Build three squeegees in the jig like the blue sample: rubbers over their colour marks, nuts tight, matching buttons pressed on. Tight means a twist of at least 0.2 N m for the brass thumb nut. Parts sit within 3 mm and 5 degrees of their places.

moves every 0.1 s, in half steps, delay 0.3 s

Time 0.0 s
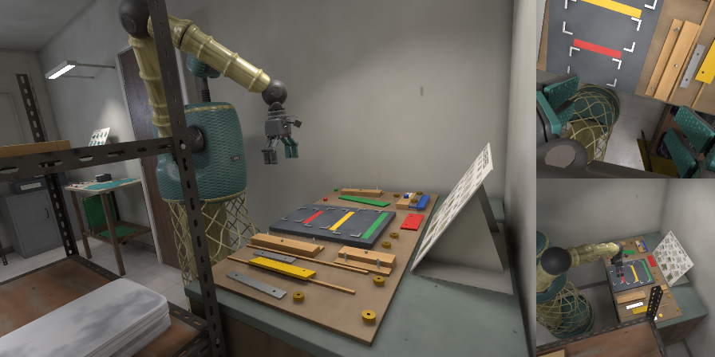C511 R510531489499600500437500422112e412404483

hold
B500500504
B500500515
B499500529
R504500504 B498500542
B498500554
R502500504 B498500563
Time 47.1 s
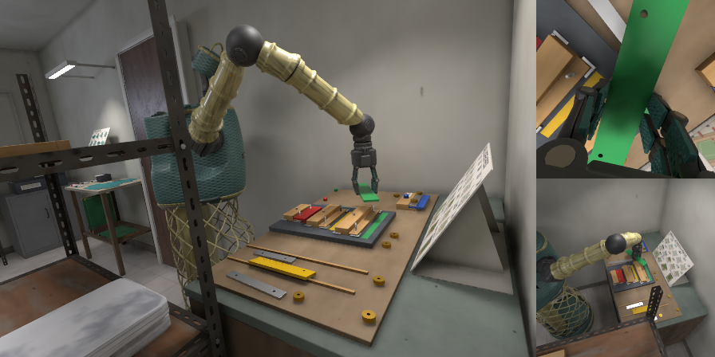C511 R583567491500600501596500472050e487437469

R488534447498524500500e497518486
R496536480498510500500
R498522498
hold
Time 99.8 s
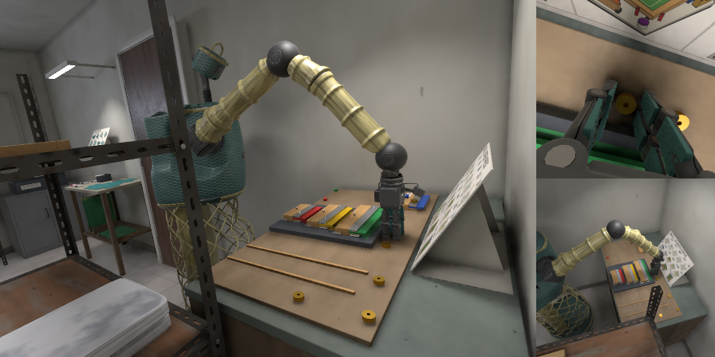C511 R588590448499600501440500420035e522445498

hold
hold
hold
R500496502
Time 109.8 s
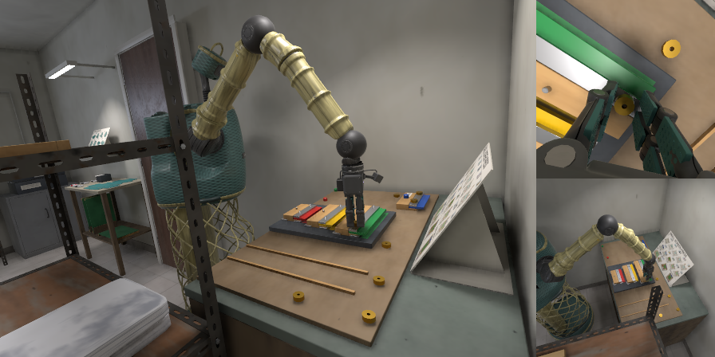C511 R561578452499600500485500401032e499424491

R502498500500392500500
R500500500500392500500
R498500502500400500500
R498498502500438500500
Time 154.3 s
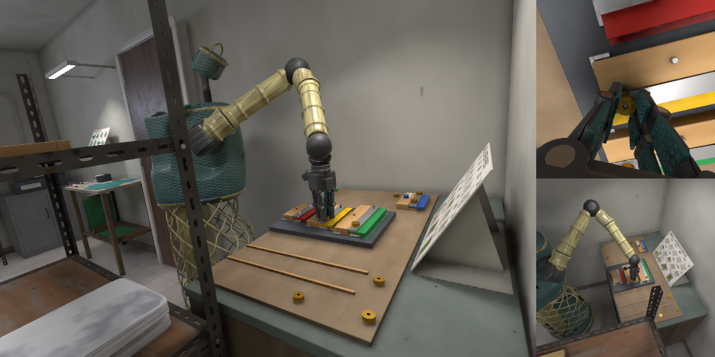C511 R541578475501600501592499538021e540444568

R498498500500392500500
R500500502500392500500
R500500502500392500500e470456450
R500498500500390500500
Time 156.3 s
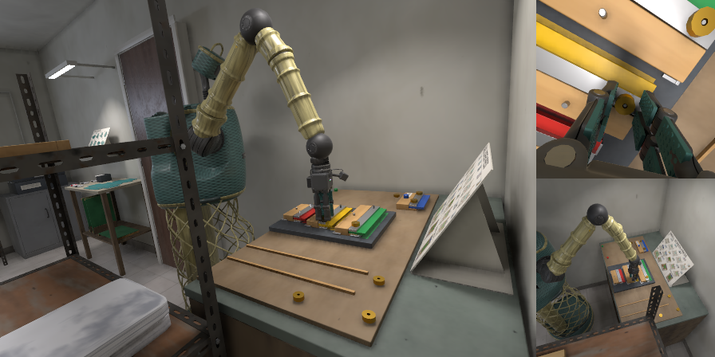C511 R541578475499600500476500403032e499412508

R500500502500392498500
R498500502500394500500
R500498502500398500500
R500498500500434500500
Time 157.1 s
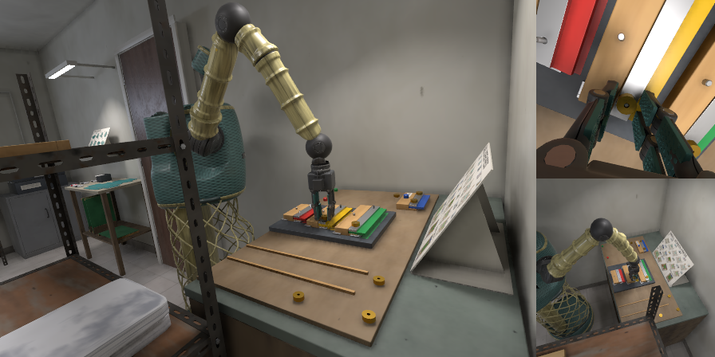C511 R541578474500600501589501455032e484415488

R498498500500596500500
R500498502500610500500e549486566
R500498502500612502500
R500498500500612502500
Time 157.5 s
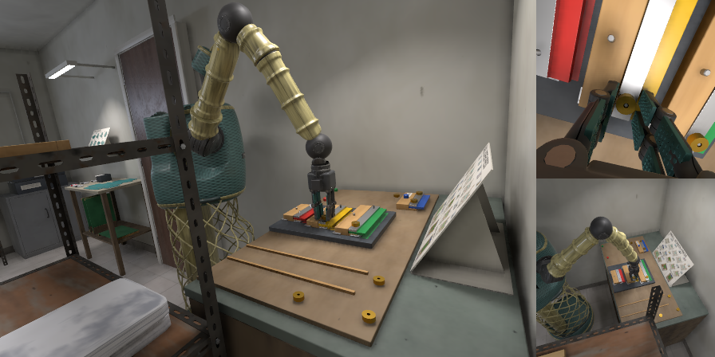C511 R541578474500600501568501426023e488413493

R500500500500612500500
R500498500500612500500
R500498498500610502500
R500498498500610502500
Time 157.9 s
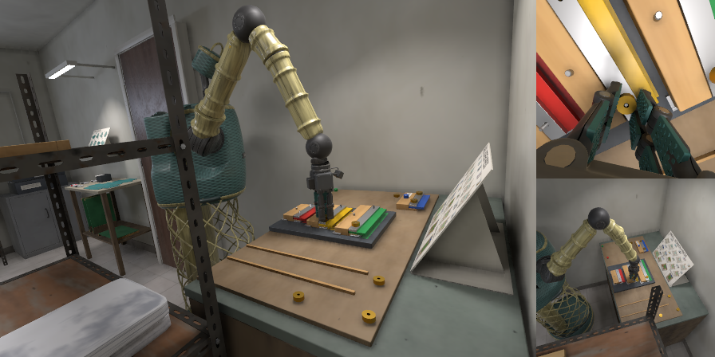C511 R541578475500600501488501401023e498412506

R498498498498612502500
R498498498498612502500
R498498498498612502500
R498500496498610502500
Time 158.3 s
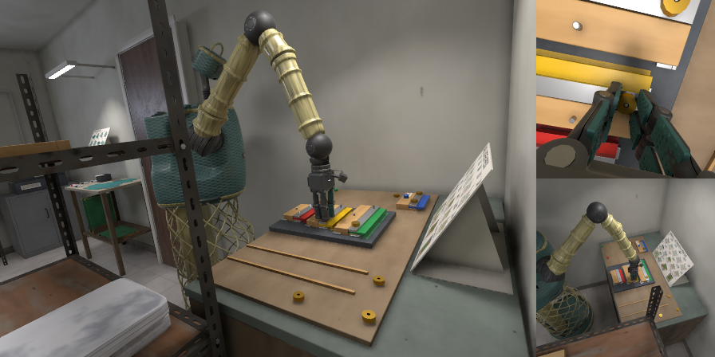C511 R541578475500600501417500444023e507413519

R496500496498606502500
R496498496498584502500
R496498496498558502500e532522550
R496498498498546502500
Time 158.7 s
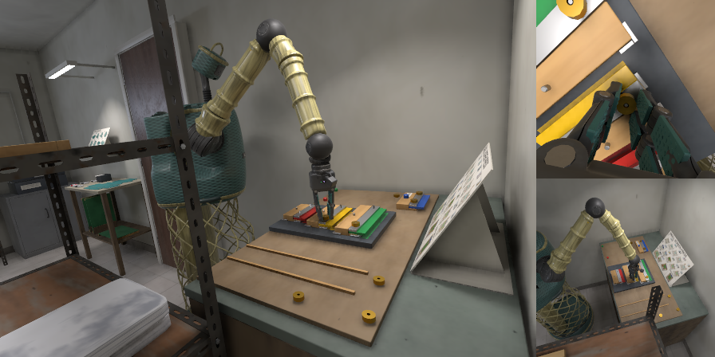C511 R541578475500600501403500524023e517417532

R496498498498544502500
R496498500500544502500
R496500498500544500500
R498498498500544500500
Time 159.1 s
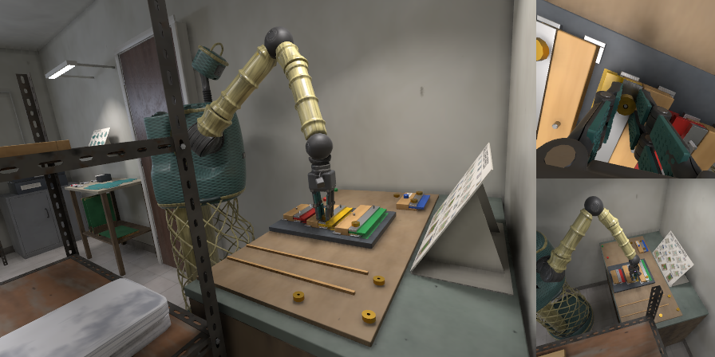C511 R541578475500600501420499560021e523421541

R498498498498542502500
R498500498498532502500
R498500500500520502500
R498500498500516500500e509510513
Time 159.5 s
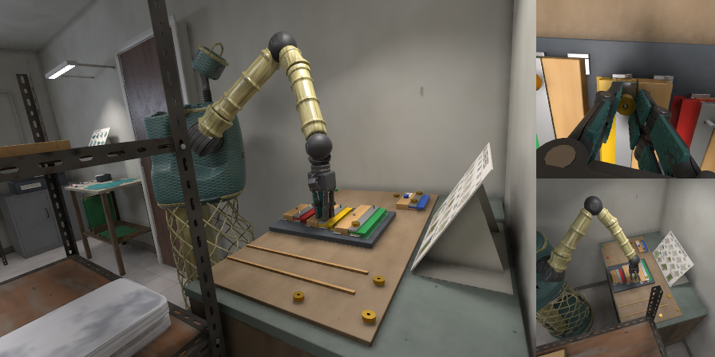C511 R541578475500600501444499583021e527425546

R498500498500516500500
R498500498498516500500
R500500500500498500500
hold
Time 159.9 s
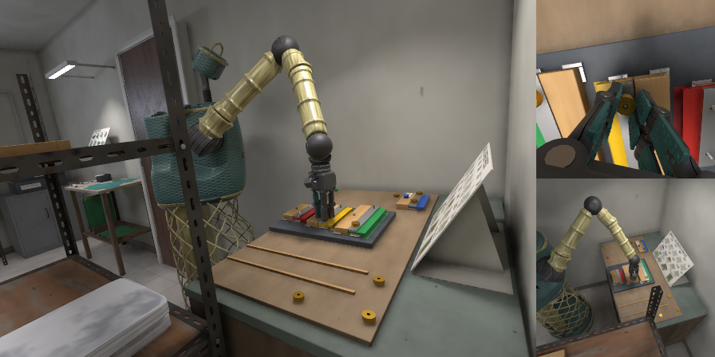C511 R541578475500600501458499591021e529427549

hold
hold
hold
R498500500500516500500
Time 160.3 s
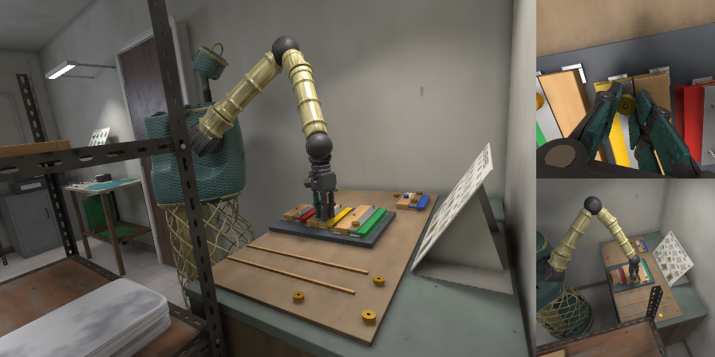C511 R541578475500600501456499590021e528426549

R496500500498534502500
R496500500498540502500
R496500500498538502500
R498500500500528500500
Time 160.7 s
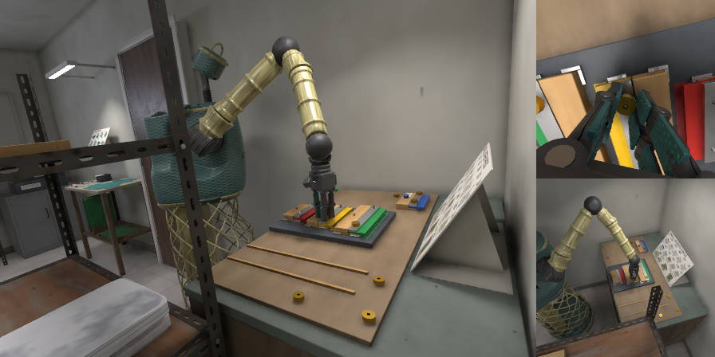C511 R541578475500600501471499596021e530428551

R498500500500518500500
R498500500500514500500
R498500500500514500500
R498500500500514502500
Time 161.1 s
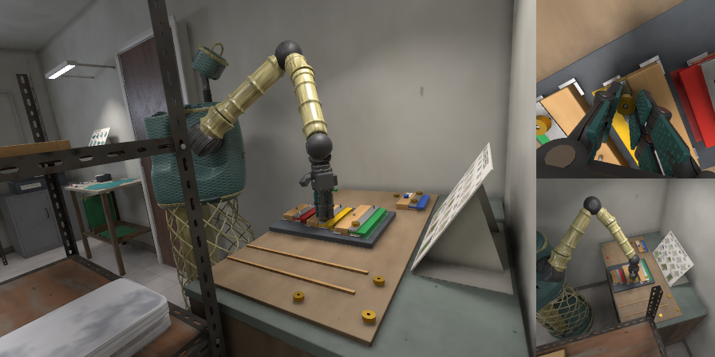C511 R541578475500600501486499599022e532430554

R498500500500512502500e509512515
hold
hold
R498500500500504500513
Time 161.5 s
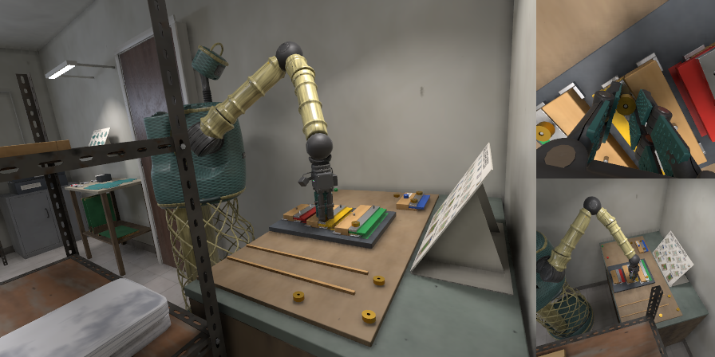C511 R541578475499600501494499600023e533431556

hold
hold
hold
R500494500
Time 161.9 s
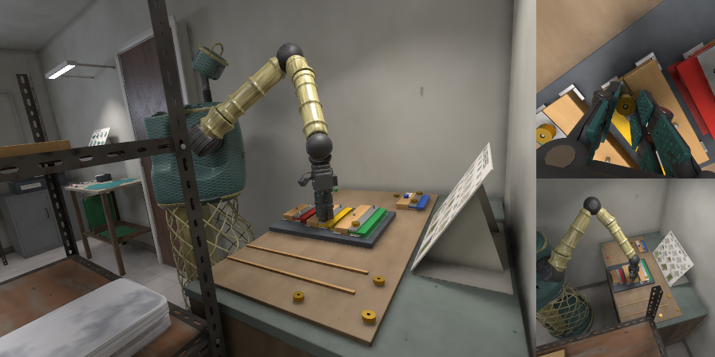C511 R541578475499600501496499600036e533432556

R498478500
R500458496500494500500
R506448471500472500500
R510450443500448500500
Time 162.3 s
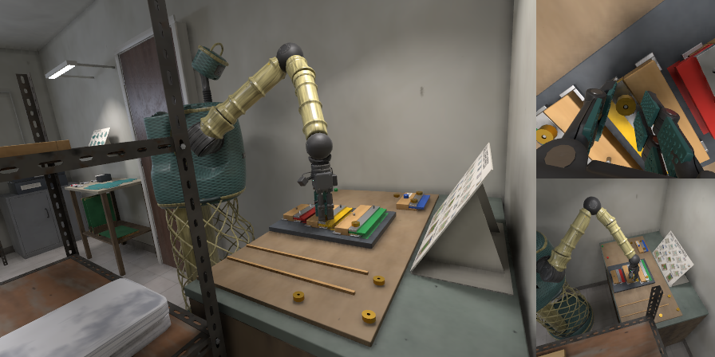C511 R541576475499600501497499600036e532431557

R513472417500426500500e478478422
R516492400500412500500e477490393
R520500396500406500500e473494382
R520500398500406498500e467498382
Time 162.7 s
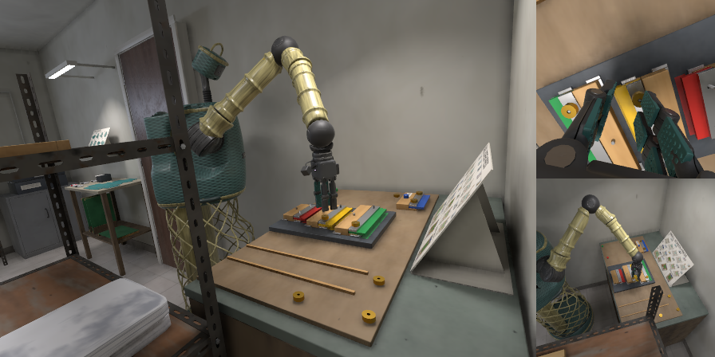C511 R542567463499600501461499592036e527425548

R518498400500406498500e463502385
R518498400498406498500
R518500398498406498500
R518500398500406500500
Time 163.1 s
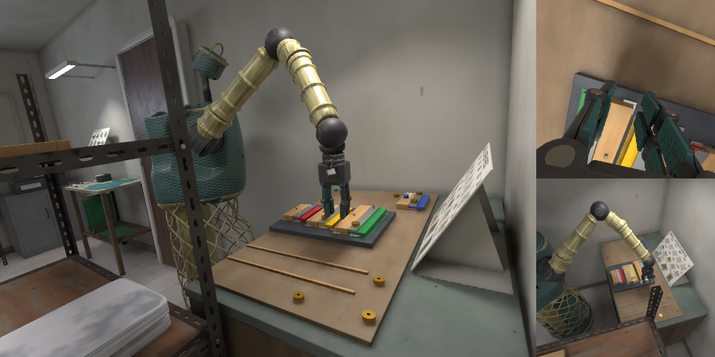C511 R546567440499600501410499543036e520425522

R520498398500406500500
R520498400500406498500
R518498400498406496500
R516502402498408498500e459546409
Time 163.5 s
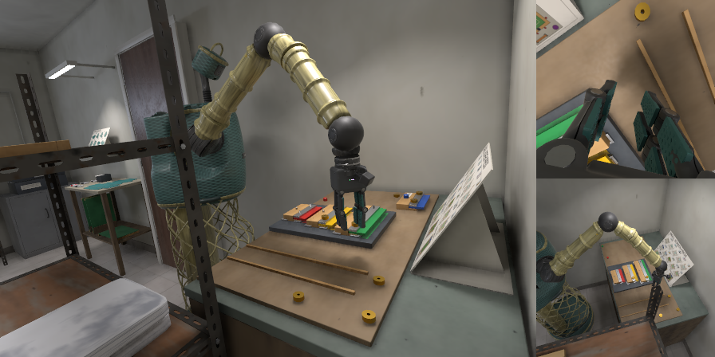C511 R550567418499600501404499473036e510429498

R516524419500422498500e474560422
R513546439500442498500e483564435
R507550467498468498500e495550458
R503540492
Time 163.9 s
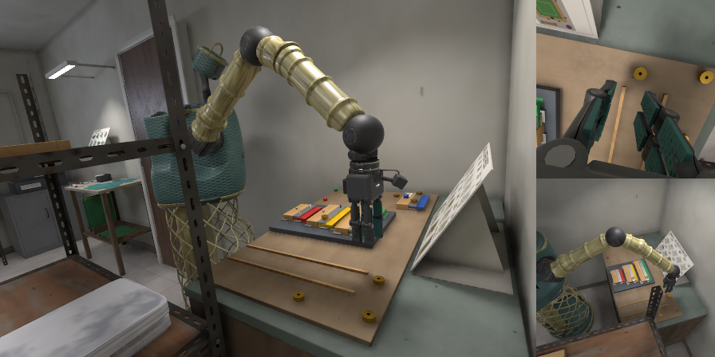C511 R553569396499600501442501419036e500440477

R502520506
hold
R501494508500500500500
hold
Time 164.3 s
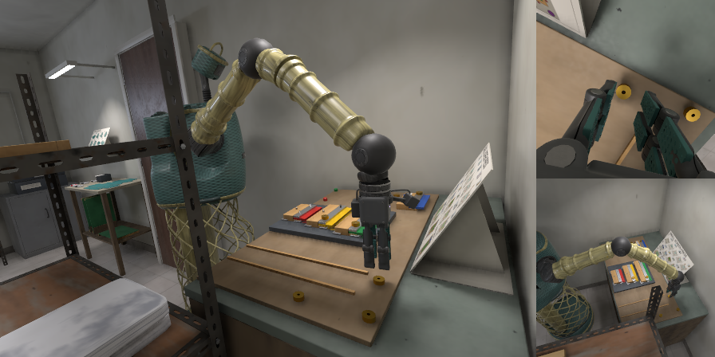C511 R554578391500600501454501411036e500447472

hold
hold
hold
R498506496
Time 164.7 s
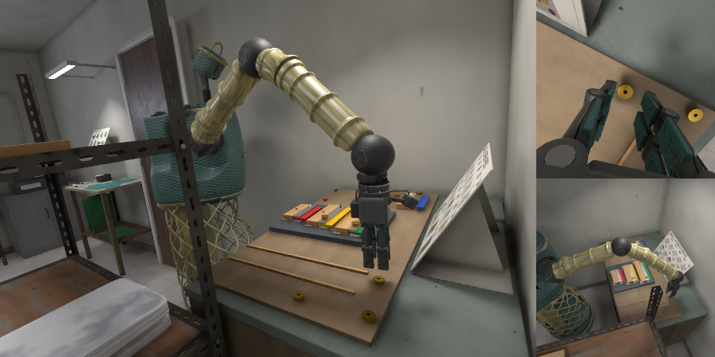C511 R554577392500600501454501411036e500447472

R498508496500500500500
hold
hold
hold
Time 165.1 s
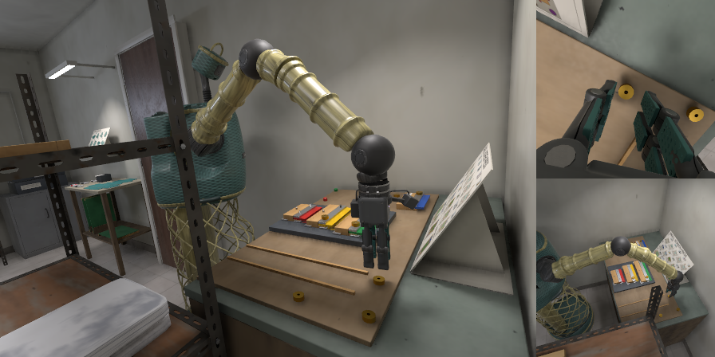C511 R554579391500600501454501411036e500448471

hold
R500512504
R500530502
R500544498
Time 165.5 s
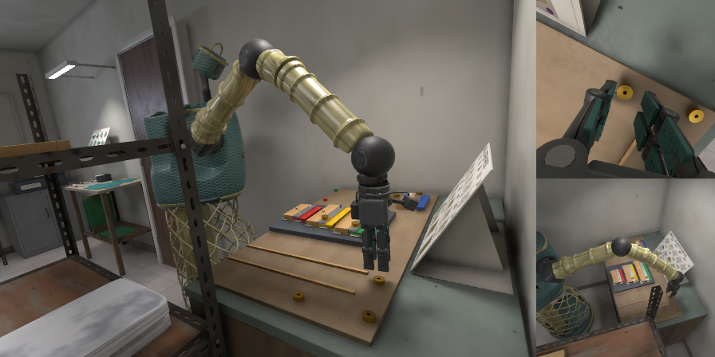C511 R554578392500600501454500411036e500448472

R500546498
R498536500
R500520504
R500506506
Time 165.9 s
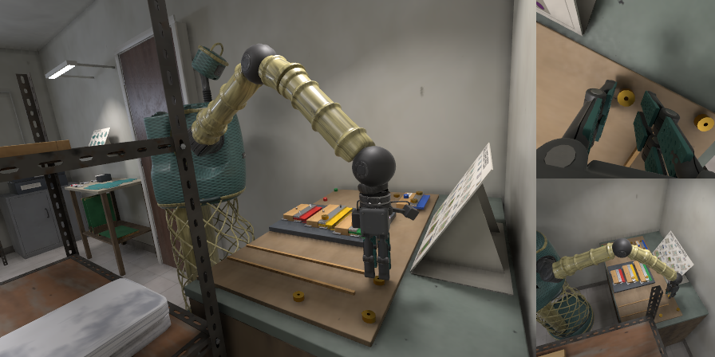C511 R554587392499600501454501411036e501454470

hold
hold
hold
hold
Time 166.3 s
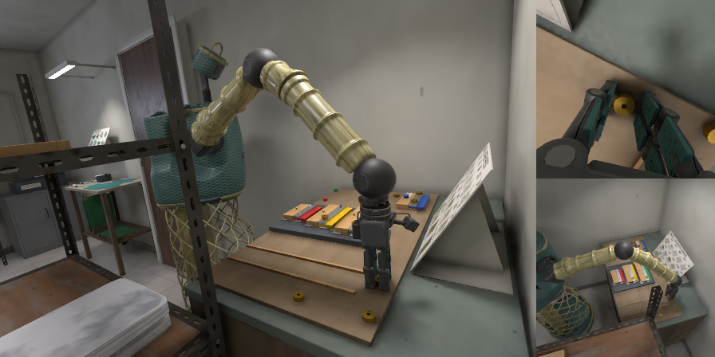C511 R554590391500600501454501411036e502455469

hold
R500502498500500500464
hold
hold
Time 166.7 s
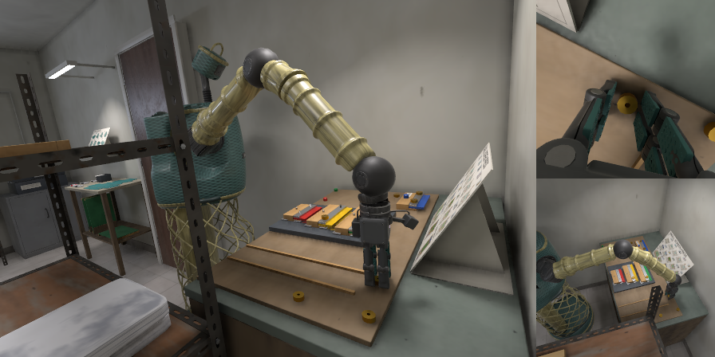C511 R554589392500600500454500411036e502455469

hold
hold
hold
R500488500
